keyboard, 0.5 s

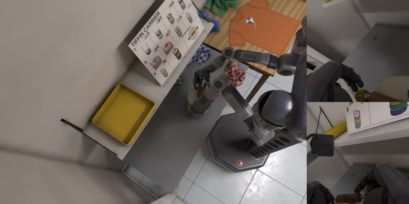R 101 1182 502, -22 44 -87, -97 0 24, 9, tips 15 29 125, 15 64 125, 6 43 74, -10 40 66, -21 39 60. L 90 1227 400, -1 100 0, 80 0 61, 27, tips 15 -26 124, 24 -68 125, 7 -67 125, -10 -41 66, -22 -39 59. Base. Camera 1484, -12 93 34, 99 13 0

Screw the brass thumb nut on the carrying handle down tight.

L> d1 s1 x11 thumb 0 -4 0 index 0 5 0 middle 0 9 1
